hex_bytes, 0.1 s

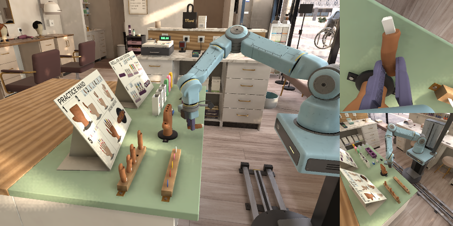R 99 461 904, 10 99 6, 50 0 -87, 16. Base. Camera 514, 0 40 92, 100 0 0

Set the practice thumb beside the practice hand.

8117D37F37EA7FC8E6FFF800800800
